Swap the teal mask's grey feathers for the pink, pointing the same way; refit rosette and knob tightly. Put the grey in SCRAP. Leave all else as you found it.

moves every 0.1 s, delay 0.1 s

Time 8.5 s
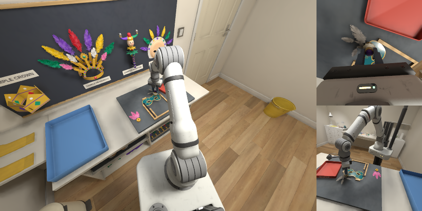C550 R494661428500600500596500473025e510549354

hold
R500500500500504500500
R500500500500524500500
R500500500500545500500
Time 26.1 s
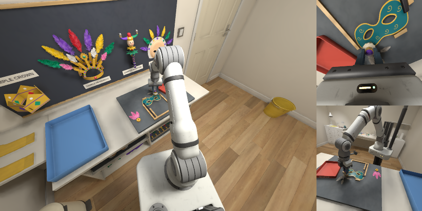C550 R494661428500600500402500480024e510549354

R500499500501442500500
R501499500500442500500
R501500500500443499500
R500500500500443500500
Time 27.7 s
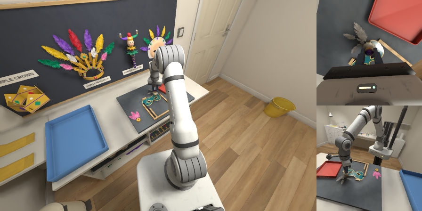C550 R494659428500600500597500477024e510548353

hold
hold
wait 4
R500497500
R501494497
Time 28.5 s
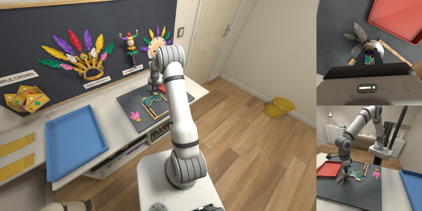C550 R494658428500600500597500477024e510548353

R501490484500499500500
R501488468
R501490456500498500500
R501496451500498500500
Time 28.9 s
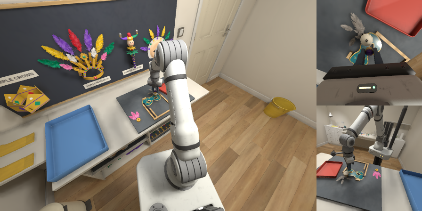C550 R494655419500600500598500478024e511543348

R501504450500498500500
R502510452500498500500
R502519461
R501525472499499500500
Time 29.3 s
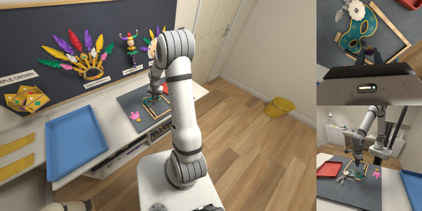C550 R495657399500600501598500481024e511533336

R500526484499499500500
R500521491
R500515495
R500512497
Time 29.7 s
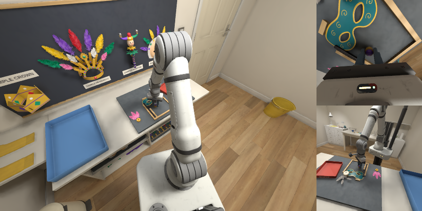C550 R495667393500600500598500482024e510534338

R500508499
R500505500
hold
R501501500
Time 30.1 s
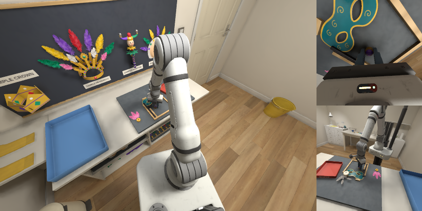C550 R495670392500600500598500482024e509536340

hold
hold
R500500500500499500513
hold
R500500500500500500500
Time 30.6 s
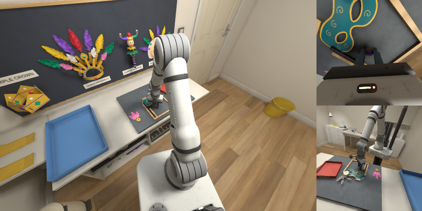C550 R495670392500600500598500483024e509536340

hold
hold
hold
R500498499
R500492499
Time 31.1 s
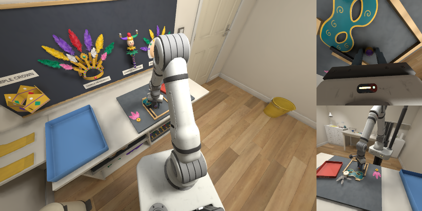C550 R495670392500600500598500483037e509536340

R500483500501500500520
R500473504505501499500
R500466510510503497500
R499467518514503496500
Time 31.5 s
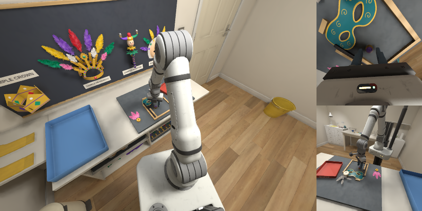C550 R495664393501600503598500482044e510532335

R499474526516503496500
R500485532516504496500
R500492534516504496500
R499497533516504496500
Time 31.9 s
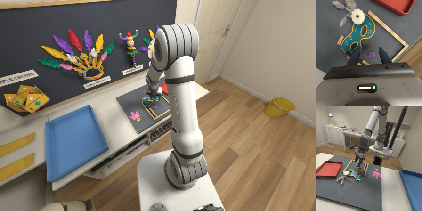C550 R495653403507597524597499477057e510528329

R499499532515504496500
R500501531514503496500
R500502531514503497500
R500504530513503497500
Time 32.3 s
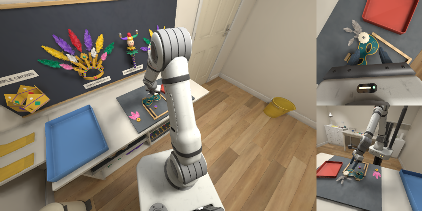C550 R495653416514589543596498472057e507531332

R499506529512503497500
R499508523509502498500
R499508516506501499500
R501504508
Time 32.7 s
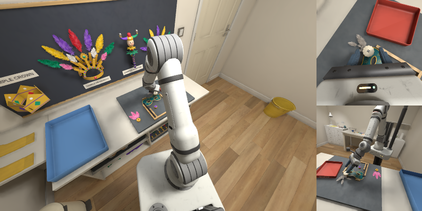C550 R495655428519580556595500468057e504537339

R501501503
R500500501501500500500
R500500500
hold
